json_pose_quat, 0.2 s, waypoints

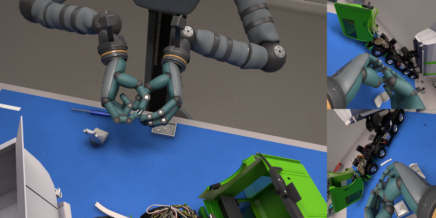R 555 35 152, 37 86 -35, 76 -50 -42, 2, tips 18 34 107, 18 56 108, 7 44 67, -10 42 60, -21 40 55. L 536 28 142, 67 -68 -30, -65 -73 19, 18, tips 16 -31 124, 21 -64 125, 4 -64 125, -12 -65 122, -27 -67 109. Camera 1037 115 747, -65 -5 -76, -18 98 9
{"right": {"position": [0.555, 0.035, 0.152], "rotation": [0.415, -0.771, -0.281, -0.393], "gripper": 0.002, "thumb": [0.018, 0.034, 0.107], "index": [0.018, 0.056, 0.108], "middle": [0.007, 0.044, 0.067], "ring": [-0.010, 0.042, 0.060], "little": [-0.021, 0.040, 0.055]}, "left": {"position": [0.536, 0.028, 0.142], "rotation": [0.281, 0.771, -0.234, 0.521], "gripper": 0.018, "thumb": [0.016, -0.031, 0.124], "index": [0.021, -0.064, 0.125], "middle": [0.004, -0.064, 0.125], "ring": [-0.012, -0.065, 0.122], "little": [-0.027, -0.067, 0.109]}}

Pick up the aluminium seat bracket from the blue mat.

{"right": {"position": [0.555, 0.035, 0.153], "gripper": 0.000, "thumb": [0.018, 0.037, 0.105], "index": [0.019, 0.053, 0.107], "little": [-0.021, 0.040, 0.054]}, "left": {"position": [0.537, 0.027, 0.143], "rotation": [0.281, 0.771, -0.235, 0.521], "gripper": 0.021, "thumb": [0.015, -0.028, 0.124], "index": [0.021, -0.065, 0.126], "middle": [0.004, -0.065, 0.126], "little": [-0.027, -0.068, 0.109]}}
